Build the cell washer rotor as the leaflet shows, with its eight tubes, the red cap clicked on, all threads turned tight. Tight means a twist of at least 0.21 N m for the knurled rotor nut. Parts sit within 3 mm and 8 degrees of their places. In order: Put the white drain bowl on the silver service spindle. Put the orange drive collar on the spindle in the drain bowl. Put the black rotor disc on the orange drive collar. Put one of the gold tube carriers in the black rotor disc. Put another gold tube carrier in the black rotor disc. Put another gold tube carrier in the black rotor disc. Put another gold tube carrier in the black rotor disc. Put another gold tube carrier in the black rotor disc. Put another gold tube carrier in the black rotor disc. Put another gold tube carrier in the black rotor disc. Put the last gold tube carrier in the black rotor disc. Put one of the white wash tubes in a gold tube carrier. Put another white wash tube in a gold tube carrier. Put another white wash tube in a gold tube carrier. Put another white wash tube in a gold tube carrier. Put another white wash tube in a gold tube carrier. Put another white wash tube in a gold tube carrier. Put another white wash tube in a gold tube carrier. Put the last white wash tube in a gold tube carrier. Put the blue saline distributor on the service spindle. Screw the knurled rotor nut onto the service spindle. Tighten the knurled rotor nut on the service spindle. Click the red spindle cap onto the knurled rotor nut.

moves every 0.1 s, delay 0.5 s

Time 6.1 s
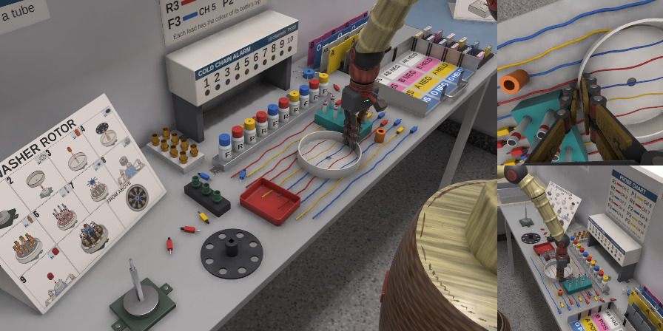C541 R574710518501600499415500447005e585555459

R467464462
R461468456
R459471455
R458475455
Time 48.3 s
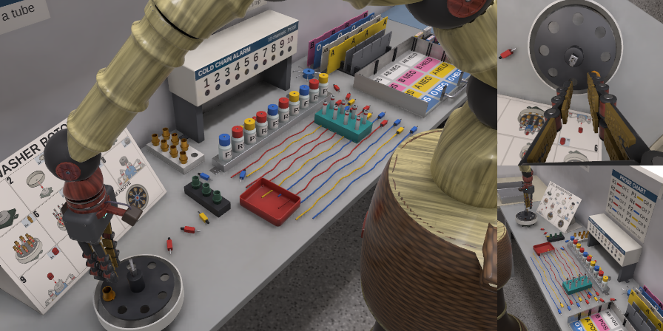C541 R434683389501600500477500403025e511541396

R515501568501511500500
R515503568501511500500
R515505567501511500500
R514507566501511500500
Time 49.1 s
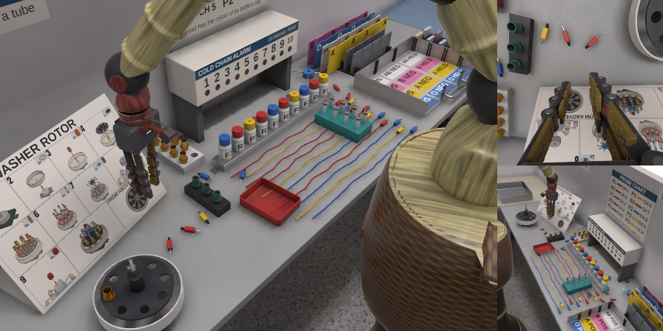C541 R444680444501600499451500413029e517537426

R512519554501505500500
R510521541501503500500
R506518523
R502514508
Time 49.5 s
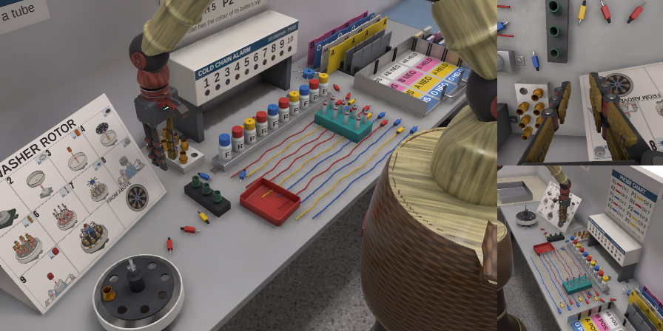C541 R449684472501600499438500421029e519541441

R500507500
hold
hold
hold
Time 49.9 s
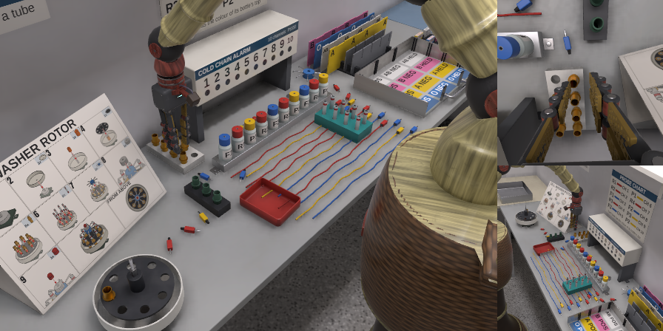C541 R454692495501600499432500427029e520551455

hold
hold
R500498499
R500498498
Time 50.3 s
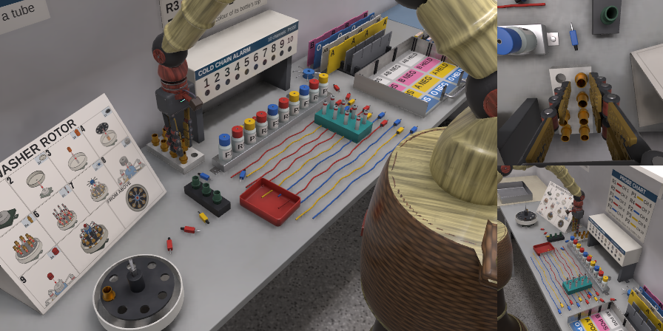C541 R454697497501600500432500427029e519554457

hold
hold
hold
R501505500
R502512500
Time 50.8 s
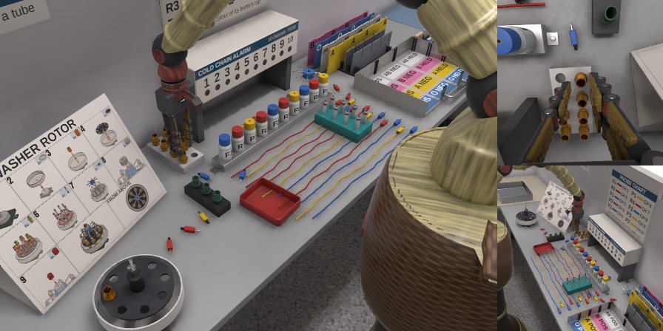C541 R454697497501600500432500427029e519554456

R502517499
R501514499500500500479
R501508499
hold
hold
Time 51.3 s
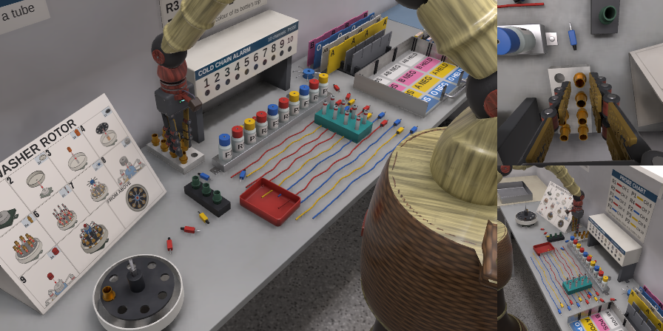C541 R454697497501600500432500427029e519555456

hold
hold
hold
hold
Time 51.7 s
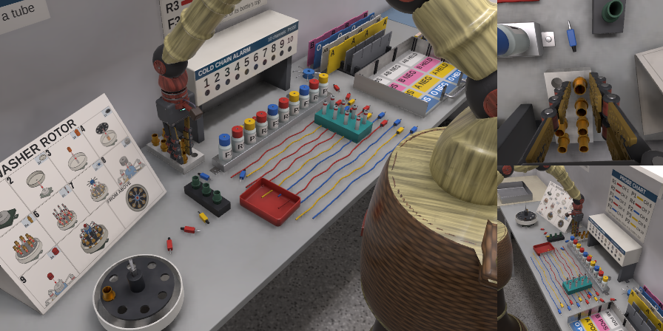C541 R454704497501600500432501427029e517559457

R501496499
R501485499
R501473497
R498464485
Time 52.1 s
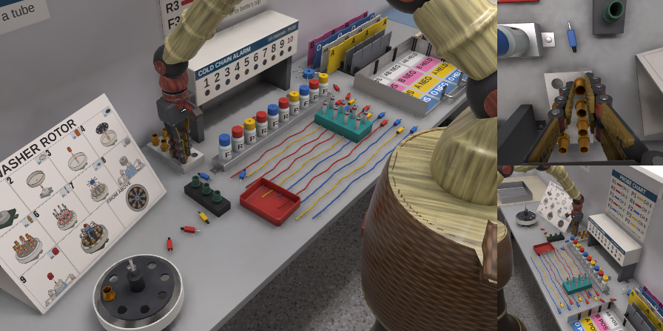C541 R454704497501600500432501427016e517559457

R495463469
R490467454
R487473443500501499500
R486480437
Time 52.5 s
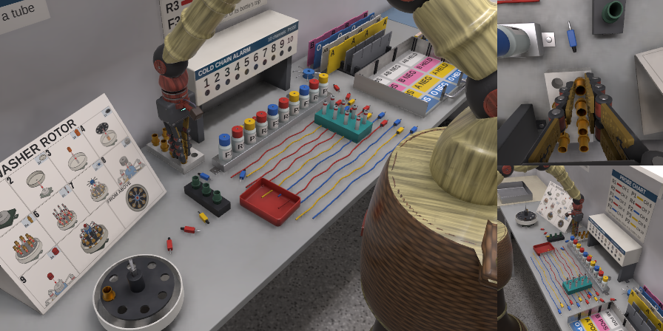C541 R454702497501600500432501427015e518558457

R486483437499501500500
R487486437
R487487437
R488489437499501500500
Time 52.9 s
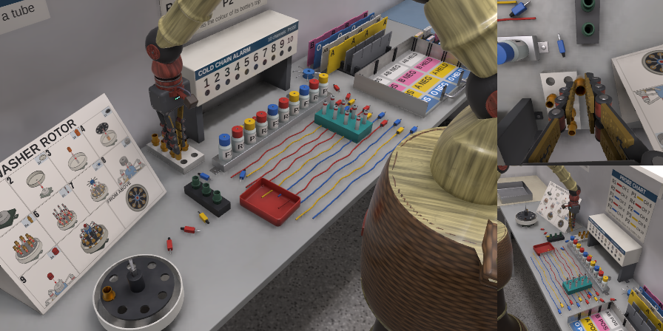C541 R452688486500600500432500427015e520546449

R487489437
R487491437499501500500
R487493437
R487494437499501500500
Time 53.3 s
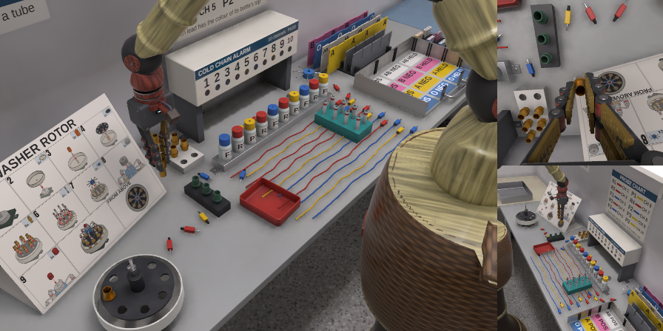C541 R446681460501600501431501428015e518538434

R487495437
R487497439499501501500
R489499444
R492501456
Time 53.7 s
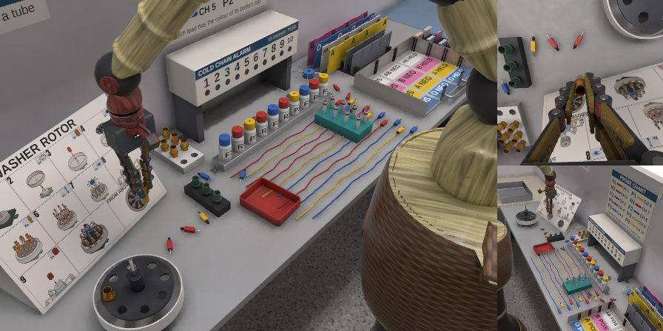C541 R440677434501600501430501428015e516536420

R494502469
R497504481
R498505489
R499504495
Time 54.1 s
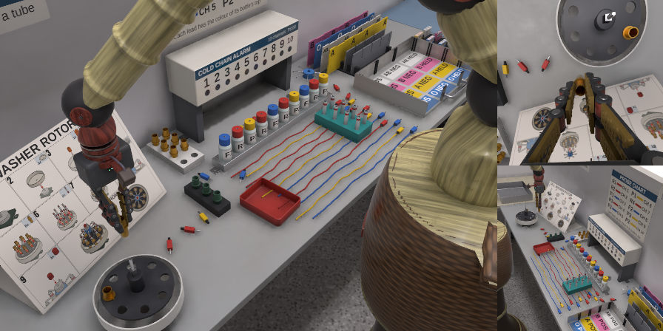C541 R434676407501600501429502429015e513537406

R501503498
R502501500
hold
hold
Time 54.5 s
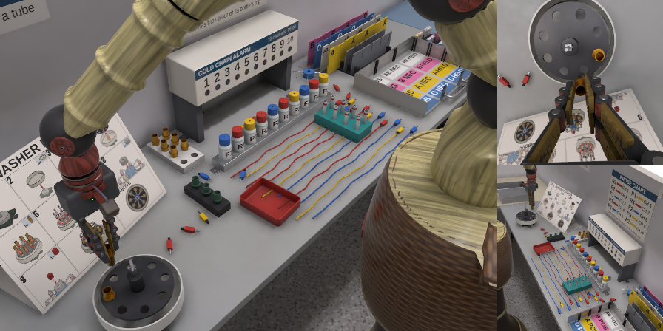C541 R431678393501600501429501430015e511540398

hold
hold
hold
R502498502
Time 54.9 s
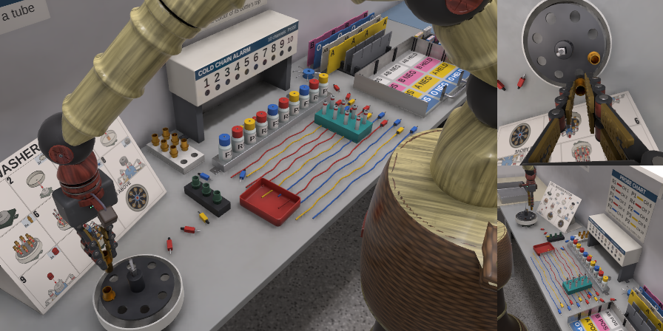C541 R431680391501600500429501429015e510541397

R503497502
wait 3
R502507499
R502516499
R503519499
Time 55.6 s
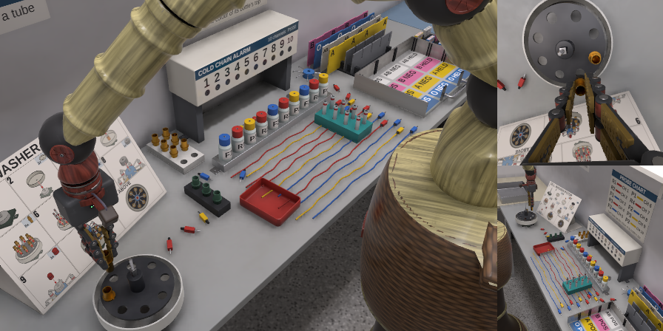C541 R431680391501600500429501429015e510541397

R501513499500499500500
R502506500499492500500
R502501500499485501500
R502499501500481501500
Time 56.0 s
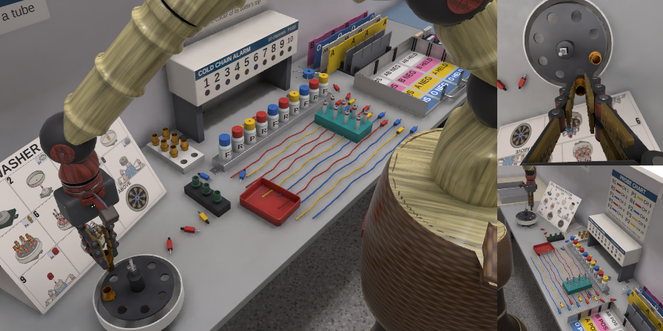C541 R431680391501600500429501429015e510541397

R502499501500480500500
R501500501500480500500
R500499501500480500500
R501500500500480500500
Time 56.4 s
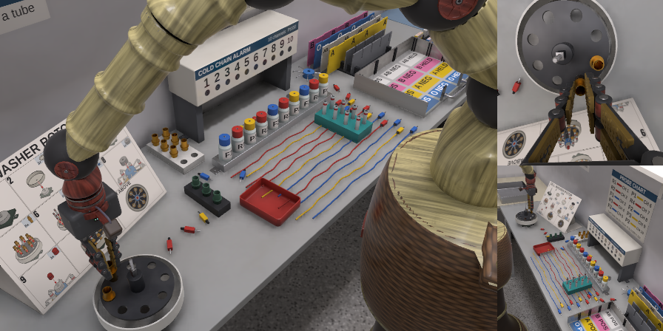C541 R431688391502600500432501426015e508546397

R502499500500481500500
R502499500500488501500
hold
hold
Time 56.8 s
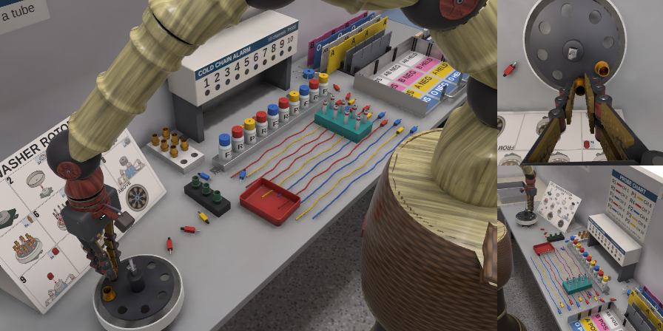C541 R431688391501600500455500411015e508546397

R501497501500500500500
hold
R501499501
R501505501
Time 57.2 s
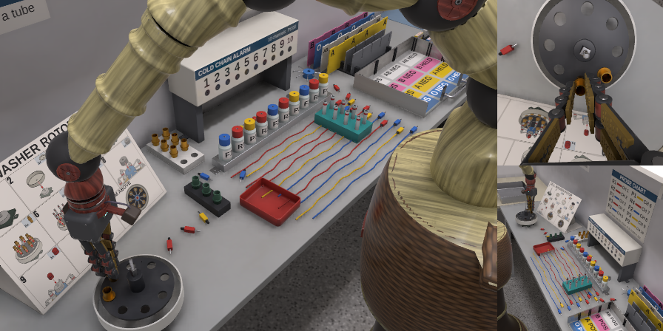C541 R431689391501600500479500402015e508546397

R501511501
R502512501
R501509501500500500510
R501504501500500500508
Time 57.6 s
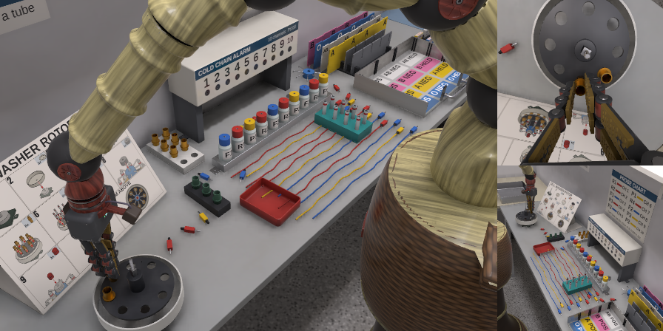C541 R431688391501600500479500402015e508546397

hold
hold
hold
hold
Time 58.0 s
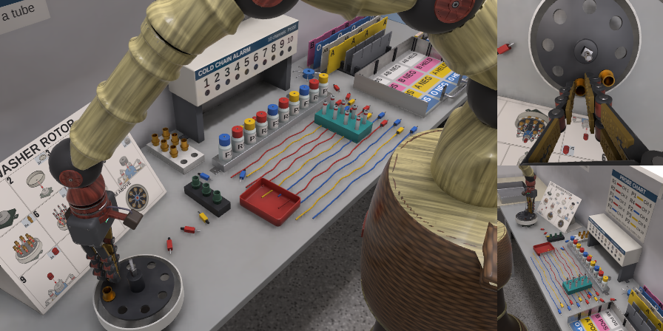C541 R431693391501600500479500402015e506549397

R502495501
R503485502
R504476508500500500506
R506476525500501501500
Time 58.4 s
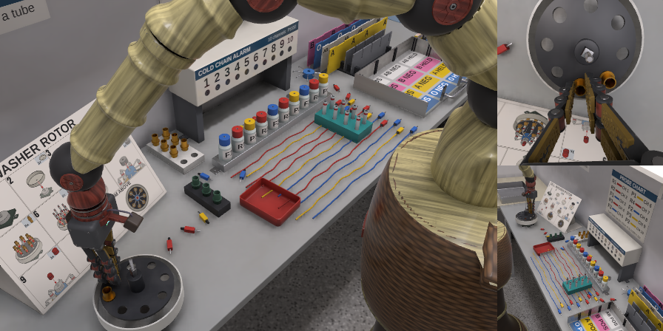C541 R431694391501600500479500402018e506550397

R509484544500503500500
R512491557500505500500
R512494562500507500500
R513497563500508500500
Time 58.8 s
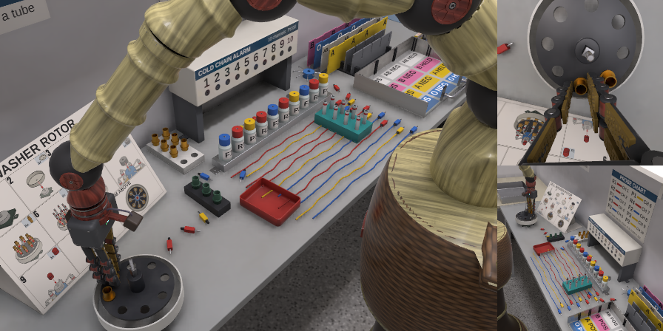C541 R431692391501600500479500402023e507549397

R514498562500509499500
R513498562501509499500
R513499563501510500500
R513500563501510500500
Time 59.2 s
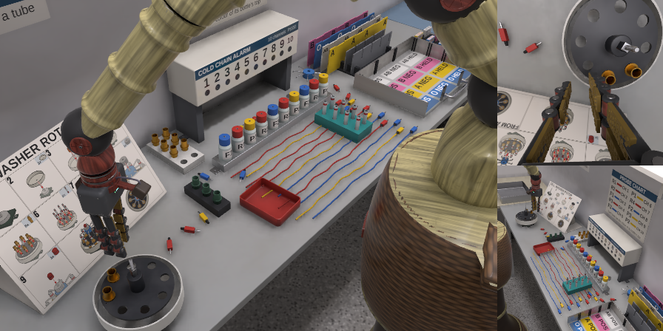C541 R434686407501600500475500403029e510543406

R514501563501511500500
R513501563501511500500
R513502562501510500500
R512503558501509500500
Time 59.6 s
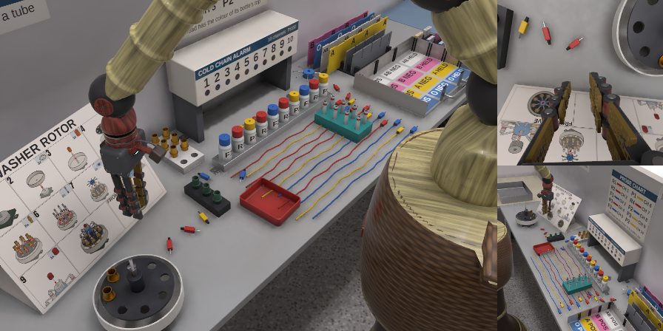C541 R439685433501600499464500407029e512541420

R511502554501509500500
R511503552501508500500
R511503554501507500500
R513506557501507500500
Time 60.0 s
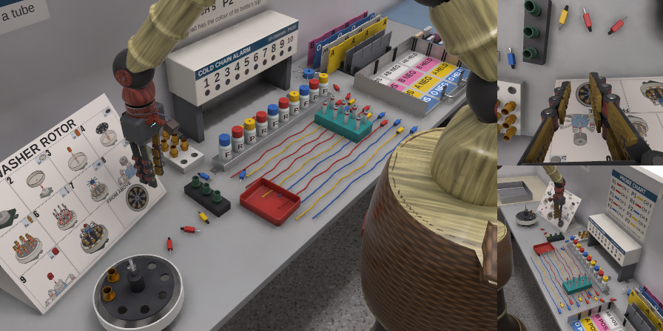C541 R444686459501600499450500413029e515543434

R512507558501507500500
R511510551
R509511539501502500500
R506511522501501501500
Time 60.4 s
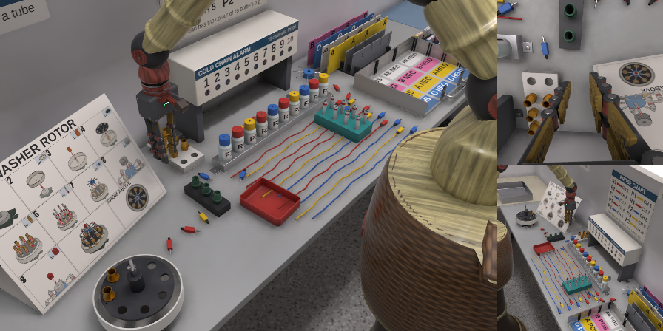C541 R448688482501600499439500421029e517547447

R503509507
R501505499
R500500498501500500500
hold
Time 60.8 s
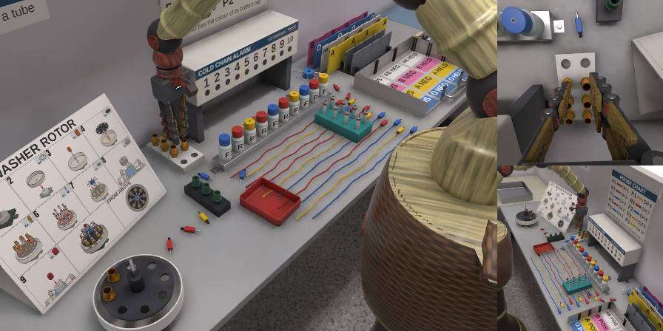C541 R452692505502600499433500426029e520555460

hold
hold
hold
R500498498
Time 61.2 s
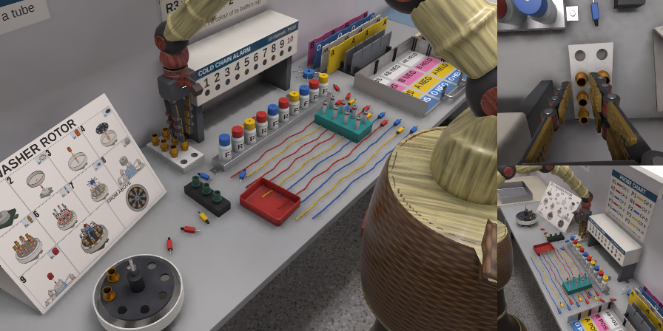C541 R453696511501600499432500427029e520560464

R500498497
hold
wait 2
R502506498
R502513498
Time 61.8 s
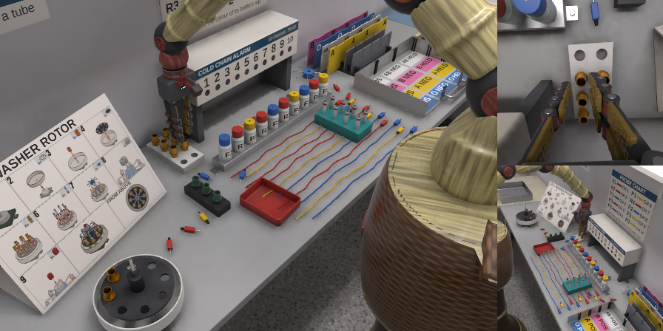C541 R453696511501600500432500427029e520560463

R502518498
R500515499500500500479
R502509499
hold
hold
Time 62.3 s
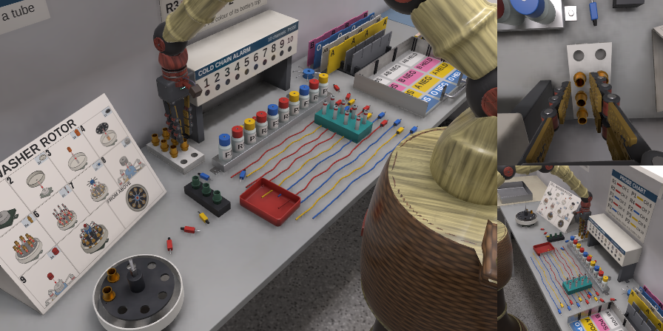C541 R453697511501600500432501427029e520560463

hold
hold
hold
hold
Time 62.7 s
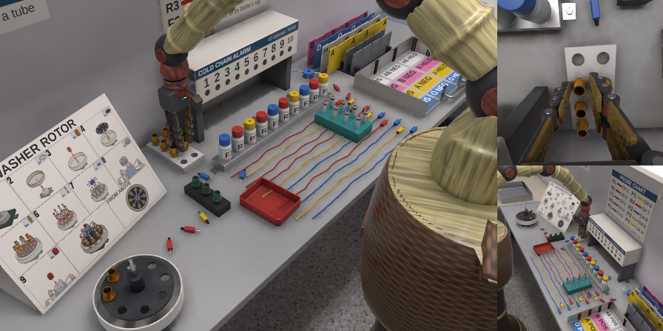C541 R453704510502600499432501427029e518566464

hold
hold
R500496499
R500485498
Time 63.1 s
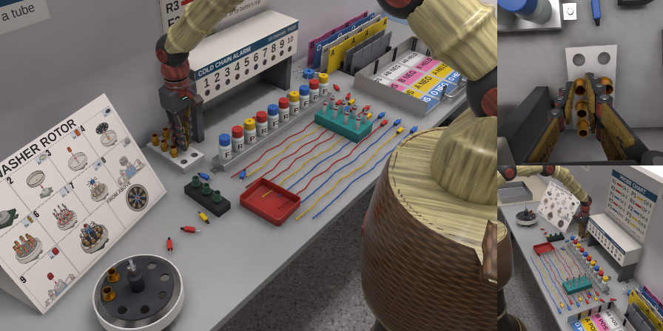C541 R454704511501600500432501427016e519565464

R501471497
R501460492
R502456482
R502457466
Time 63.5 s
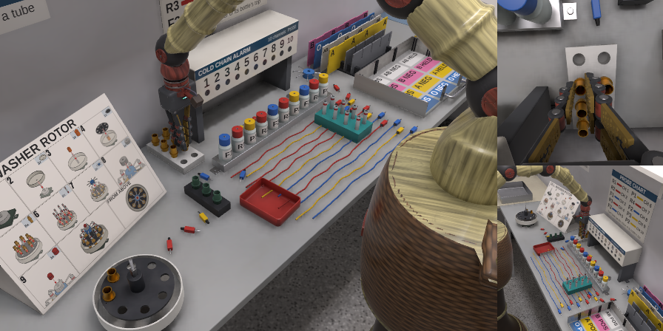C541 R454704511501600500432501427015e518565464

R501459452
R501466441500501499500
R502472435
R502478433499501500500
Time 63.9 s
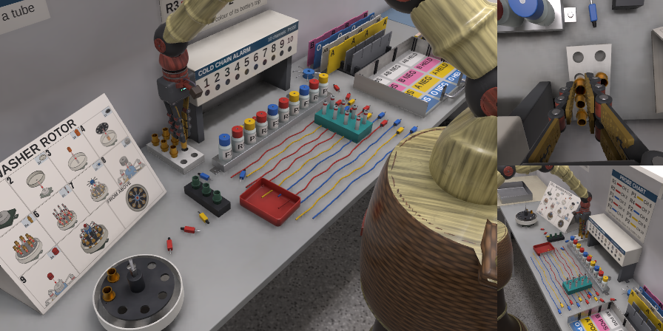C541 R453694510501600500432500427015e520557462

R502482432
R502485432
R503488431499501499500
R502491431
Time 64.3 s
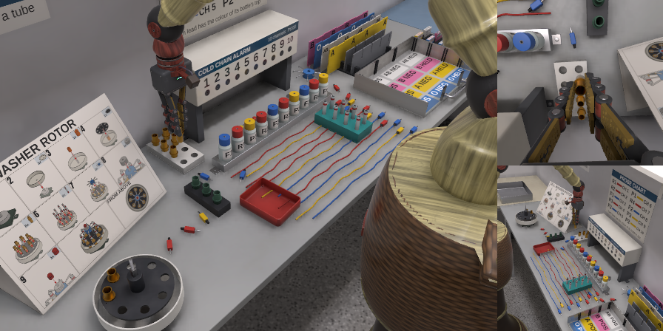C541 R454678492500600501432501427015e524541451

R502494431
R503496431498501500500
R503497431
R503501431
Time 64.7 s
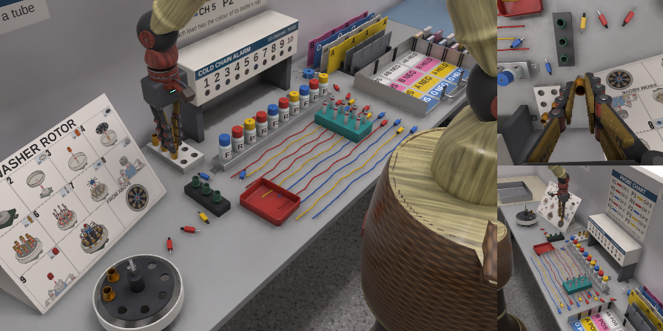C541 R455671465500600501431501428015e526529435

R503504432
R503509433499501500500
R502511438
R502514451
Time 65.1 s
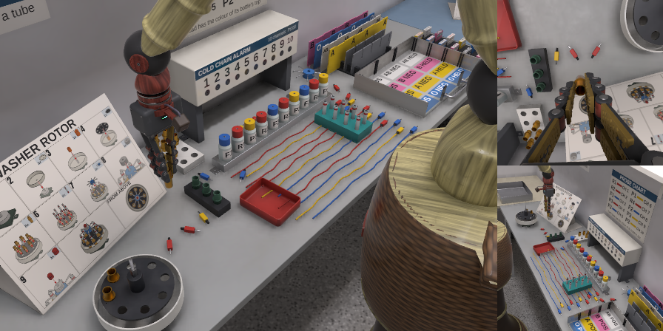C541 R455668436501600501430501429015e527524420

R502515466
R502515481
R501512491
R502509497
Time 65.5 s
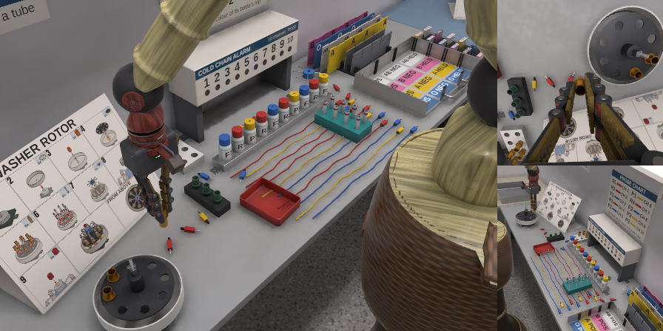C541 R456670408501600501429501429015e527523406

R502505499
hold
R501499500
hold
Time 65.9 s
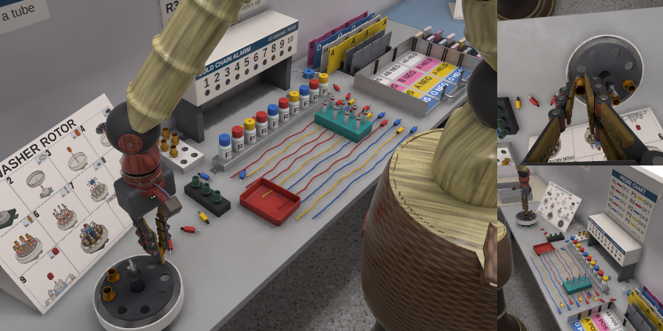C541 R456677393501600501429501430015e524527398

hold
hold
hold
R502498502
